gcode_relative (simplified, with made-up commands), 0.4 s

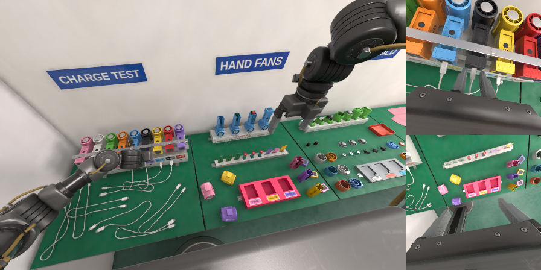R 414 -359 479, 0 0 -100, 0 -100 0, 110. L 605 215 168, 60 0 -80, 0 -100 0, 27. Base. Camera 127 -14 838, 64 -12 -76, -18 -98 0

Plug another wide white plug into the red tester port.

T2 G91 G1 X-41.2 Y-7.9 Z8.6 A0.0 B0.3 C-2.6 S27.5
